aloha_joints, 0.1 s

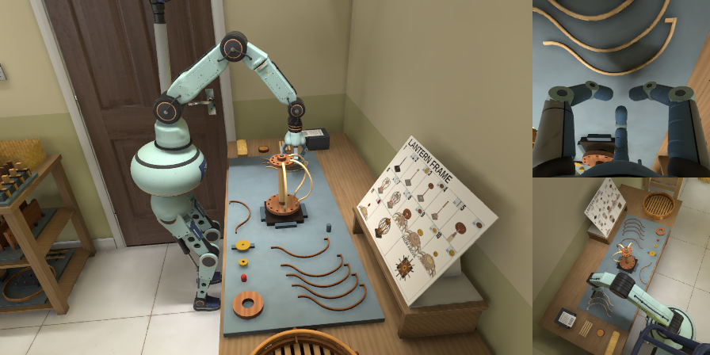R joints 6 41 97 -2 39 28, 505 -61 82, -4 -3 -100, 85 -53 -2, 26, tips 0 -21 132, 18 10 132, -18 11 132. Torso joints 307. Base. Camera 314 -1455 851, 4 85 -52, 100 -7 -5
[0.103, 0.710, 1.699, -0.036, 0.678, 0.489, 0.18, 0.000, -0.021, 0.132, 0.018, 0.010, 0.132, -0.018, 0.011, 0.132, 0.307, 0.000, 0.000, 0.000]

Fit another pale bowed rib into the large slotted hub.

[0.089, 0.722, 1.740, 0.007, 0.588, 0.300, 0.18, 0.000, -0.021, 0.132, 0.017, 0.010, 0.132, -0.018, 0.010, 0.132, 0.307, 0.000, 0.000, 0.000]
